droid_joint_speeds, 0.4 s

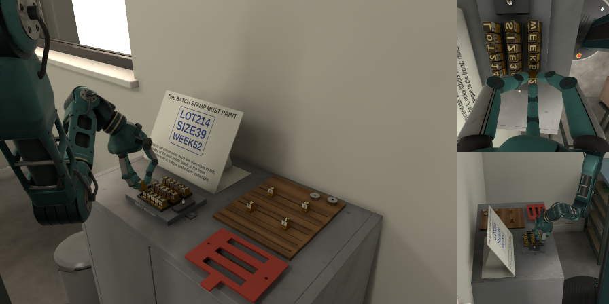R joints -66 12 110 -52 -107 -124, 319 268 964, 13 -13 -98, -96 25 -16, 13, tips 0 -17 153, 14 8 153, -10 6 151. Torso joints 764. Base. Camera 89 -520 1426, 49 76 -43, 84 -54 0

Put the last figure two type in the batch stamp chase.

[-0.01, -0.01, -0.09, 0.01, 0.04, 0.09, 1.00, 0.000, 0.000, 0.000, 0.000, 0.000, 0.000, 0.000, 0.000, 0.000, 0.000, 0.000, 0.000, 0.000]
